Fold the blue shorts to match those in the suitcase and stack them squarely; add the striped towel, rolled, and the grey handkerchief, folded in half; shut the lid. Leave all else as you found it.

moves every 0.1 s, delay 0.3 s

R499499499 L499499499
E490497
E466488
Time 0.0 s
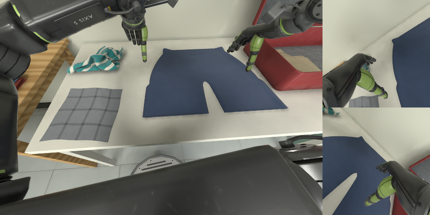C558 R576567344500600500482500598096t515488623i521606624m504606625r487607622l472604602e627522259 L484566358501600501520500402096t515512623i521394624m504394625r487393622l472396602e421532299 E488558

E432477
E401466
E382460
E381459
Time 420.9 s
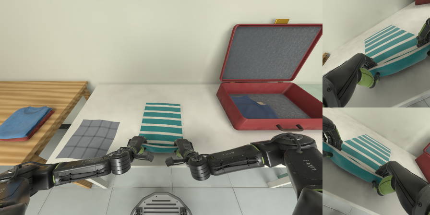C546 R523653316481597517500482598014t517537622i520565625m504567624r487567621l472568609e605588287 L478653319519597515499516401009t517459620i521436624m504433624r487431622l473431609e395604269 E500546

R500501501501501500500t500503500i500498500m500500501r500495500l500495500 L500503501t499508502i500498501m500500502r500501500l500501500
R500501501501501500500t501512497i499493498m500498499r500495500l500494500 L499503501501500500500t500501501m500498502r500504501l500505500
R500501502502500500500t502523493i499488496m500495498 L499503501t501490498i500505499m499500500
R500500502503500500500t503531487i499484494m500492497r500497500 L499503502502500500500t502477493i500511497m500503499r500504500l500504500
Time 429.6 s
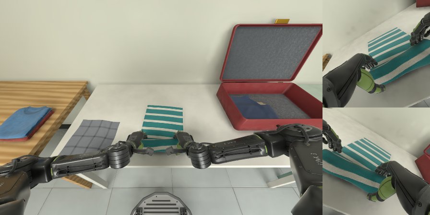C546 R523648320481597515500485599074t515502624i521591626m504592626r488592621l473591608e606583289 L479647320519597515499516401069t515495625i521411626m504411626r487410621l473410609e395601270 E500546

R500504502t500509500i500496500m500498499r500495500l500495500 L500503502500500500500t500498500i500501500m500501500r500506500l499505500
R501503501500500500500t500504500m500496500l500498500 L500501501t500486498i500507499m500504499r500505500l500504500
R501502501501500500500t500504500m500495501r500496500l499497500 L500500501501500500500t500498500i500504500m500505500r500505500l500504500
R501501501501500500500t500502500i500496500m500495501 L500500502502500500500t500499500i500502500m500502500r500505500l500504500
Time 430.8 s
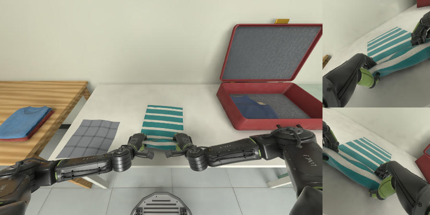C546 R523652324481596519501481598046t515516624i521578626m504577625r488576622l472579610e604585289 L479652324519596520499520402009t518457619i521434623m504432624r488428622l473427609e395602270 E500546

R501502502503500500500t499505500i500494500m500495500r500496500l500496500 L500500502504500500500t498512504i500496501m500497501r500503500l500502500
R501502501503500500500t499505500m500496500r500497500l500496500 L500500501503500500500t499509502i500499501m500501501r500502500l500501500
R501502501503500500500t499505500i500495500m500496501r500496500l500495500 L500499502503500500500t499501501i500503501m500503501r500504500l500503500
R501502501503501500500t500505500m500496501 L500499502503500500500t501488497i500506498m500502499r500503500l500503500
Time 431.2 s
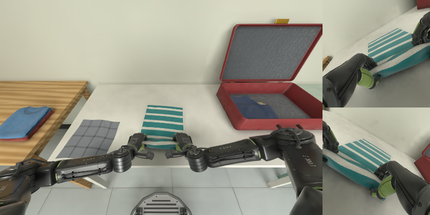C546 R523652325481596522501477597039t516518625i521572626m504572625r487572621l472575610e604586289 L479652324519595523499523403019t516467622i521433625m504432624r488430622l472429609e395603270 E500546

R501501501502501500500t500505500i500494500m500495500r500496500l500495500 Lt503472491i500513496m501505498r500504500l500504500
R501501501502500500500t500505500m499495500r500496500 L500499501502499500500t504465485i499517494m501508497r500503500l500503500
R501500501503500500500t499506500i500494500m499495500r500496500l500495500 L501498501503499500500l500502500
R501500501503500500500t499506499i500496499r500496500 L500498501503500500500m500507498r500502500l500502500
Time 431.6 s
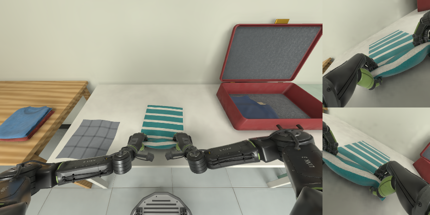C546 R523652326481594527501472596027t516525625i521567626m505567626r488567621l472569610e604587288 L479652326519594528499528404016t516467623i521436624m504434624r488435622l472433609e395604269 E500546

R501500501502500500500t500507498i499494498m500497499r500493500l500493500 L500498501t503477488i500515495m500507498r500503500l500502500
Rt501520494i499487496m501494498r500492500l500493500 L500499500501500500500t503477488i500516495m500508498l500502500
R501500499t503529489i499483494m501491496 L500499500l500502500
Rt502526490m500493497 Lt502478489r500502500l500502500
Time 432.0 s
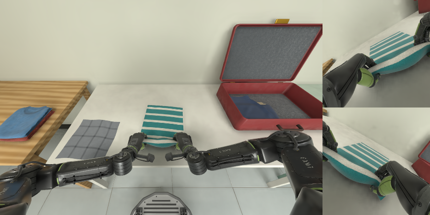C546 R523652327481593531501468595019t515528625i521562626m504562626r488562621l472563610e604588288 L479652326519593531499532405006t516458621i520437624m504437624r488437622l472436609e396604269 E500546

Rt501522492i499487496r500496498 Lt502479490i499515495r500502500
Rt501518494i499488496m500495498 Lt502481492i499514496m500506498r500502500
Rt501515495i500489497r500497499l501499500 Lt501483493i499513496l500501500
R501500499t501513496i500490497m500496499r501498500 L500499500499500500500t501485494i500512496m500505498r500502500
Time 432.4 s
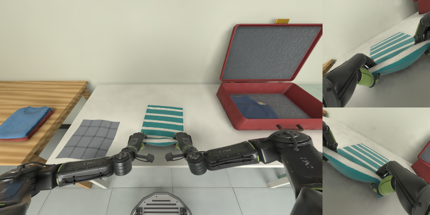C546 R523652327481593532501468595011t516533624i521560626m504560625r487557621l472557610e604588288 L479652327519593532499532405005t517458621i521437625m504438624r488440622l472439609e396604268 E500546

R502498499493501499500t500510497i500493498m500497499r501499500l500501500e500490505 L500497500493500500500t501486495i500511497m500505499l500501500
R502495499486500499500t499505499i500497499m500498500r500501500l500504500 L500494500487500500500t501487495
R501494499483500500500t499502500i500500499m500499500r500502500l500506500 L500493501484500500500r500502499
R501494499482500500500i500498500m501500500r500498500l500501500 L500493501483500500500t500487495l501501500
R501493500483500500500i500499500m500499500r500501500l500502500 L500493501483500500500t500488496i500509497
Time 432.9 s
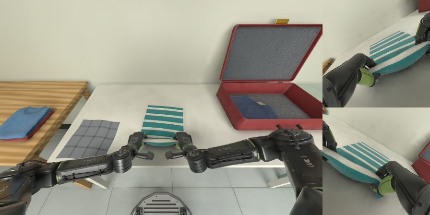C546 R523651327481596523501477597014t516531624i521560626m504560625r488558622l472558610e604584290 L479651326519596522500523403007t517459623i521437625m504438625r488441622l472440609e396602271 E500546

R501494501484500500500t500506499r500497499l500498500e500480508 L500494500483501500500t500489496m500504499e502486518
R501495501484500500500i499498499r500502499l500502500e498480509 L500495501484501500500r500501500l500501500e503486518
R501496501483500500500t500507499 L499496502483500501500t500489496i499508498
R501496502483500500500t499507499i499497499 L500496502483500501500t500490496r500502500
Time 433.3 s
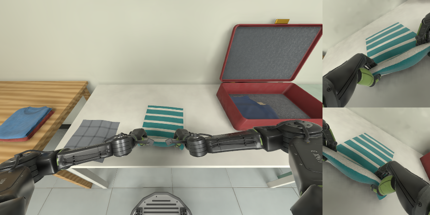C546 R523649326481598498501503600016t515530625i522561626m504560626r488559622l472560610e605576292 L479649326519598497499497400007t517461623i521438625m504439625r487442622l473441609e396597278 E500546

R501497502483500500500t499508499 L500497502483500500500m500503499
R501499503483500500500t500508498i500496499m500498499r500499500 L499498504484500500500t500491497i500507498
R500499504484500500500 L500499505484500500500t500491497i500506498
R500499506484500500500t500508497 L500499506484500500500
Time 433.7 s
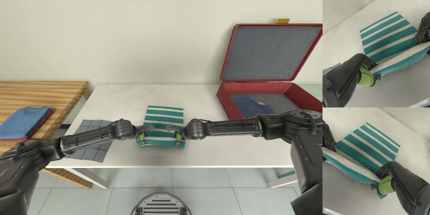C546 R524648326481594473501528596014t515532625i521561626m504560626r488561621l472562610e603570295 L478647326519594473499472404008t516462623i521439625m504439625r487443622l473442609e399593284 E500546

R501500507483500500500i500495498 L500499508484500500500t500492497m500502499
R501500506484500500500t500508497 L499499508484500501500i500505499
R500500506484500500500m500498500e484501509 L499500508484500501500
R500502507484500500500t500509498 L500501508484500500500t500491497
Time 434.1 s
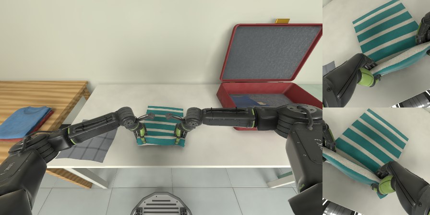C546 R524648328481586453501548588012t515533625i521561626m504560625r488560621l472562610e600568298 L478647328519586453499452412008t516462624i521439625m504439625r487443622l473442609e403591288 E500546

R501503509483500500500 L500502509484500500500
R501504508483500500500 L500503509483500500500
R500502507484500500500m501498499 L500503507484500501500
R500502500486500500500t501509497i500495499 L500501500487500501500t499492498
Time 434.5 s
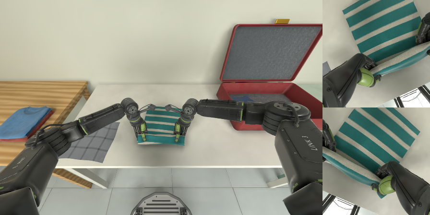C546 R524649331480570431501571571011t515533625i521560625m504559626r488560621l472562610e592571302 L479648331519570431499430429008t517463624i521439625m504440624r487444622l473442609e413591295 E500546

R500500494489500500500 L499500493489500500500
R500500488493500500500 L499500488492500500500
R500499485495500500500i499496499 L500500485495500500500t499493498i499504499l500501500
R501500484m499498499 L500500484t499494498m500501500r500501500
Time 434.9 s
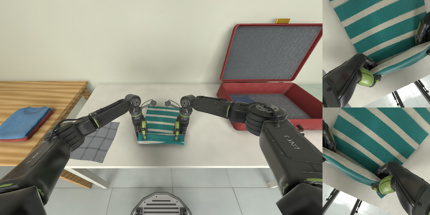C546 R524649331480553418501584554010t515534624i521559625m505559625r488560621l472562610e584575304 L478648331519553418500416446008t516463624i521439625m504440624r487444622l473442609e421591298 E500546

R500500484 L500499484t499495498i500503499
R500500485 L499500484t499496499
R500500486e505498499 L499500485t499497499i500502499
R500499490 L500499491499500500500t499496499
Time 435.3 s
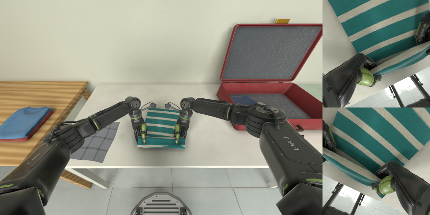C546 R524649325480549415501586550010t514534624i521559625m504559625r488560621l472562610e586576303 L479648325519550415500414449009t516464624i521439625m504440625r487444622l472442609e418593297 E500546

R501499496t502509498
L500499499t499495498i500503499
Lt499494498i500504499
R500499499501500500500t502508498i500497499m501500500r500501500l500501500 L500499499501500500500e499497502
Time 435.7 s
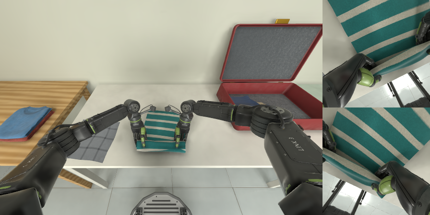C546 R523649321480550416501586550010t514534624i521559625m504559625r488560621l472562610e588575303 L478648321519549415500413450010t516464624i521439625m504440625r487444622l472443609e416594295 E500546

R500498500507500500500t502507497 L500499500507501500500t499497499i500503499r500499500l500499500
R501497502513499500500t502505498i500499499m500502500r500503500l500503500 L500498501514501500500t499501500i499500500m500499500r500496500l500495500
R501496502516499500500t502505498i500499499 L500497502517500500500t499504500i500499500m500498500r500494500l500493500
R500496502515500500500t501502498i500502499m500504499r500504500l500504500 L501497502516500500500t499507500i500497500m500496500r500492500l500493500
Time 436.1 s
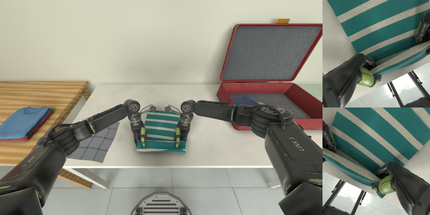C546 R524649321480551416501585552010t515534625i521560626m504559625r488560621l472562610e589575302 L478648321519551416499414448009t516464624i521439625m504440625r487444622l472442609e416593295 E500546

R500496502514500500500t501500498 L501497502514500500500t499507500i500497500m501496500l500495500
R500498503513500500500t501496499i500503499m500505499r500504500l500504500e507491498 L500498503513500499500t499508500i500495500m500495500r500495500l500495500
R500498503512500500500t500495500i500503500m500505500 L500498503512500499500t500504500i500497500l500496500
R499497503511500500500t500492501i499506500m500505501r500505500l500505500 L500498503511499500500t500503500i500496500m500496500r500495500l500495500
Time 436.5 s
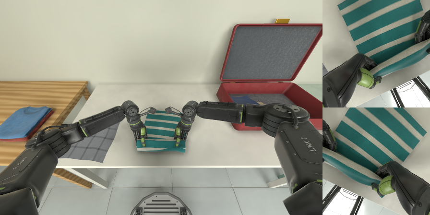C546 R524649323481568430501572570014t516535623i521563625m504564625r488564621l472566610e594571301 L479648323518569430499429430018t515470624i521436625m504436625r487436622l472435609e410592293 E500546

R500498503512500500500t499493501i500505500 L501498503512500500500
R500498504512500500500t499493501i500505500m500503500r500504500l500504500 L500497504512500500500t500504500i500496500m500496500r500496500l500496500
R500496504511500501500 L500496504511500500500t500503500l500497500
R500493504511501500500t499496501i500503501m500503500r500503500l500503500 L500494503511500500500t500504500i500496500m500497500r500497500l500496500
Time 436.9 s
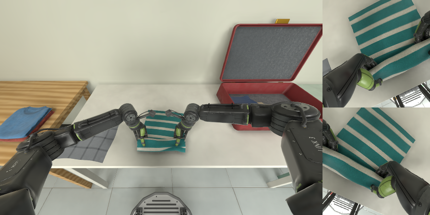C546 R524649326481581445501556583028t516526623i521569625m504570625r488570621l472572610e598568299 L479648326518582446499445417029t515475624i521431625m504431625r487430622l472428609e405592290 E500546

R500490502512501500500 L500490501511500500500
R500488499512500500500t500497500i500502500m500502500r500503500l500503500 L500487500512500499500t500502500i500498500m500498500r500497500l500498500
R500487497512500500500 L500487498512500499500
R500487496512500500500t500498500i500502500m500502500 L500487496512500500500t500502500i500499500m500498500l500498500
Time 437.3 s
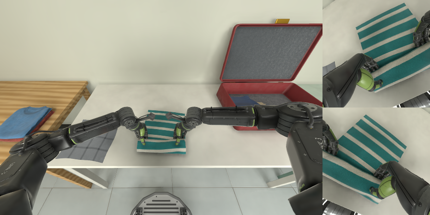C546 R524647328481589458501543590037t515521624i521573625m504573625r487573621l472575610e600567298 L479647328518589458499458409037t515479624i521427625m504427625r487427622l472425609e403591288 E500546

R500488496512500500500i500501500m500501500e505496497 L500488495512500500500i500499500l500499500
R500488495511500500500t500499500i500501500m500501500r500501500l500501499 L500488495511500500500i500498500r500499500l500499500e493497495
R500488494510500500500m500501500 L500489494510500500500i500499500m500499500l500499500e494497496
R500489494509500500500 L500489494509500500500
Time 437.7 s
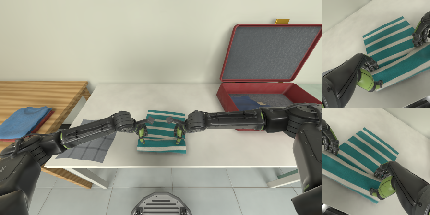C546 R524641328481596477501523597042t515518624i521575625m504575625r487575621l472577610e604565296 L479641328519596478499477403041t515481624i521425625m504425625r487425622l472422609e398591285 E500546

R500494495505500500500 L500494495505500500500
R500497498502500500500 L500497497
hold
hold
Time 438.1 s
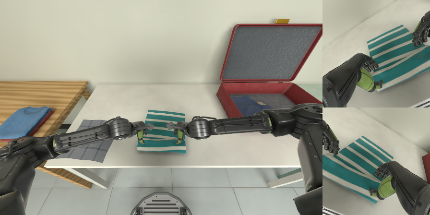C546 R524638327481598489501511599043t515518624i521576625m504576625r487576621l472578609e606565295 L479637327519598489499489401042t514482624i521424625m504424625r487424622l472422610e396590283 E500546

R500501495502500500500t500498500i500502500m500502500r500502500l501503500 L501500497503500500500t500503500i500497500m500497500r500497500l500497500
R501501491505500500500t500496500i500504500m500504500r500504500l501504500 L502501495505500500500t500506500i500495500m500495500r500494500l500495500
R501502490505500500500i500504500 L502502493505500500500i500495500
R501502492505500500500t500495500i500504500m500504500r500504500l500503500 L501501494505499500500t501505500i500495500m500496500r500495500l500496500
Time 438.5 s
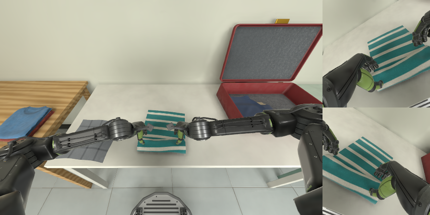C546 R524638326481598491501509600044t515518624i521576625m504577625r487577621l472579609e606565294 L479637326519598491499491400044t514482624i521424625m504423625r487423622l472421610e396590282 E500546

R500502493505500500500i500503500r500503500l500503500 L501502495505499500500t501504500i500496500m500496500l500496500
R500503493505500500500t500496500i500504500m500504500r500504500 L501503496505500499500t500505500i500495500m500495500r500496500l501496500
R500503493506500500500l500502500 L501503496505500499500t500504500r500496500
R501503493506500500500t500496500i500504500m500504500r500504500l500501501 L501503495505500500500t500505500i500496500m500495500r500495500l500496499
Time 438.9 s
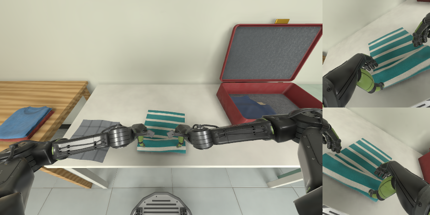C546 R524639323481598499501501600054t515512624i521581625m504582625r487582621l473584609e607569293 L479638324519598499500499400057t515489624i521417625m504417625r487416622l472414610e396593281 E500546

R500505493506500500500 L501504495506500500500t500504500i500497500
R500508493507500500500t501496500i500504500m500503500r500504500l500502500 L501507495507500500500t500505500i500495500m500495500r500495500l500495498
R500511493509500500500m500502500l501502500 L500511495507500500500
R500513493509500500500t500497500i500502500m500502500r500502500l500505499e496516497 L500514495507500500500t500504500i500496500m500496500r500496499l500497499
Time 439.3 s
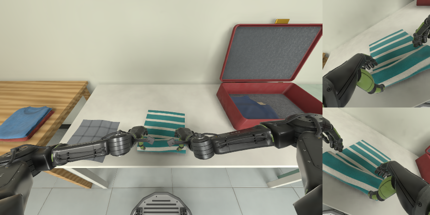C546 R524640321481598506500494600061t514509624i521585625m504585625r487585621l473586609e607572292 L480640323519598506499506400066t515494624i521413626m504412625r487412622l472410609e395595279 E500546

R500515494508500500500m500502500r500501500e495515498 L500515496506500500500m500498500
R500515496506500500500t500502500i500499500m500499500r500498500l499500500 L500516497505500500500t500499500i500501500m500501500r500501500l500499500
R500515499t500507500i500497500m500498500r500498500 L500515499501500500500
R500513501499501500500t500505500i500495500m500495500r500495500l500496500 L500513501498500500500t500494500i500504500m500505500r500506500l500504501e502501501
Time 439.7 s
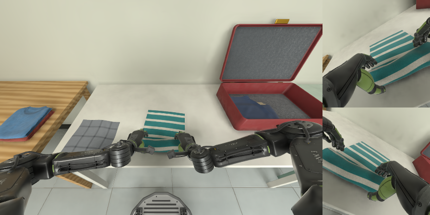C546 R524646319481597518500481598068t515505624i521588625m504588625r487589621l473590609e606578291 L480646322519597516499516401076t515499624i521407626m504407625r487407622l473407608e395599275 E500546

R500508501t500508500m500497500r500494500l500494500 L501508502i500504500m500505500e502499503
R500504502t501517498i500490499m500494499r500494500l500494500 L500504502t500495500i500502500m500501500r500506500l500504501
Rt500504500i500497500m500499500r500494500l500495500 L500501501t501483499i500508500m500504500r500505500l500504501
R500501500501499500500t501512499i500491500m500494500r500493500l500495500 L500500501501500500500t500496500i500504500m500505500r500505500l500504500
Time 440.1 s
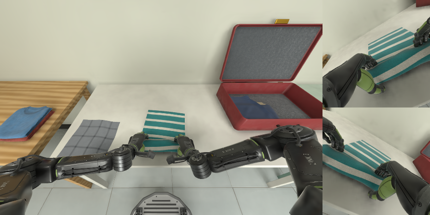C546 R524652319481596521501479598058t515511624i521584625m504585625r487584621l472585609e604583290 L480652322519597517499517401068t515494624i521411626m504412625r487411621l473410609e396601273 E500546

R500500500502499500500t501519496i499487498m500491499r500492500l500494500 L500500502502500500500i500504500l500503500
R500501501502500500500t501516496i499489498l500495500 L500500502502500500500t500493500i500505500r500506500l500504500
R500501501t500507499i500493499m500493500r500492500l500494500 L500500502t501478496i499510499m500505499
R501501501502500500500t499499501r500493500l500494500 L500500502502499499500t502467492i499516498m500508499l500503500
